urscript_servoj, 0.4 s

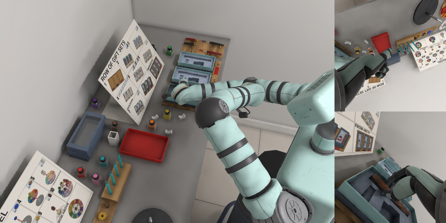R joints 63 24 -49 61 48 -127 148, 639 -252 47, 14 -27 -95, 36 -88 31, 11, tips 12 27 105, 20 51 106, 4 50 106. L joints 128 14 -98 103 142 -157 47, 437 17 317, 65 71 26, -36 -1 93, 0, tips 54 -80 66, 19 -41 58, 4 -41 60. Torso joints 238. Base. Camera 160 596 1142, 34 -51 -79, -83 -55 0
servoj([1.1065, 0.4265, -0.8583, 1.0579, 0.8384, -2.2238, 2.5850]) # right
rq_move(222) # right
set_thumb([0.012, 0.027, 0.105]) # right
set_index([0.020, 0.051, 0.106]) # right
set_middle([0.004, 0.050, 0.106]) # right
servoj([2.2411, 0.2423, -1.7094, 1.7895, 2.4844, -2.7441, 0.8238]) # left
rq_move(255) # left
set_thumb([0.054, -0.080, 0.066]) # left
set_index([0.019, -0.041, 0.058]) # left
set_middle([0.004, -0.041, 0.060]) # left
set_torso([0.238])
set_base([0.000, 0.000, 0.0000])

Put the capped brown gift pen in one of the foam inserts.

servoj([1.1071, 0.4261, -0.8612, 1.0524, 0.8368, -2.2171, 2.5822]) # right
rq_move(201) # right
set_thumb([0.012, 0.023, 0.104]) # right
set_index([0.019, 0.055, 0.106]) # right
set_middle([0.004, 0.053, 0.105]) # right
servoj([2.2396, 0.2424, -1.7090, 1.7881, 2.4834, -2.7449, 0.8228]) # left
set_index([0.019, -0.040, 0.058]) # left
set_base([0.000, 0.000, -0.0004])
